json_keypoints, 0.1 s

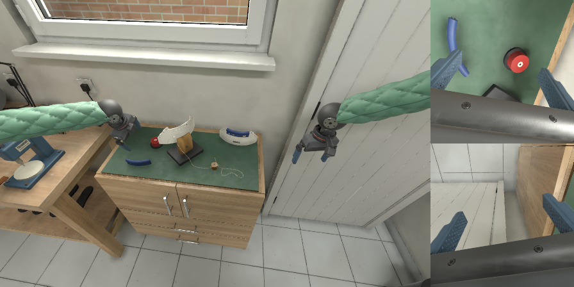R 589 -420 166, 0 0 -100, 0 100 0, 110. L 808 315 141, 34 -6 -94, 88 -32 34, 110. Base. Camera 145 -8 728, 71 -6 -70, -9 -100 0
{"right": {"points": [588.8, -420.0, 286.3, 588.6, -484.5, 166.1, 588.7, -354.5, 166.5]}, "left": {"points": [766.8, 322.1, 253.4, 865.4, 294.8, 163.0, 750.3, 335.9, 118.6]}, "base": [0.0, 0.0, 0.000]}

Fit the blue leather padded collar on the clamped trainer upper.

{"right": {"points": [588.8, -419.9, 286.1, 588.5, -484.5, 165.9, 588.6, -354.5, 166.4]}, "left": {"points": [759.7, 338.0, 247.9, 847.7, 320.7, 145.0, 724.5, 350.8, 116.7]}, "base": [0.0, -0.2, 0.000]}
